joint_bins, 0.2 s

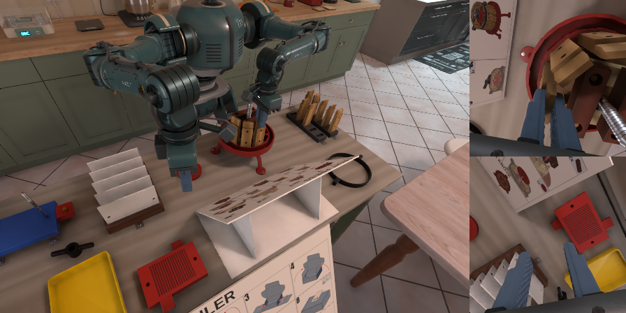R joints 106 49 -92 57 93 -105 -55, 549 -429 287, 0 0 -100, 89 -45 0, 36. L joints 98 1 -90 82 97 -91 -16, 424 -79 201, 1 1 -100, -99 13 -1, 8. Torso joints 384. Base. Camera 845 -563 677, -52 47 -71, 62 78 6

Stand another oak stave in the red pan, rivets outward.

128 128 128 129 128 128 128 84 129 129 129 129 128 128 129 46 128 128 128 128
